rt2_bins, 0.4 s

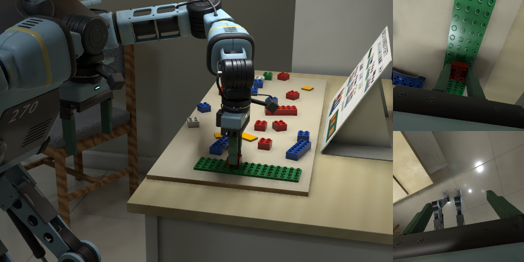R 393 -180 972, 0 0 -100, 0 -100 0, 110. L 560 172 827, 0 1 -100, 18 -98 -1, 30. Base. Camera 1089 -1126 1436, -41 84 -36, 90 44 0

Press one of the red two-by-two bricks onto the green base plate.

0 128 128 128 128 128 128 0 129 129 124 128 128 128 254 128 128 128
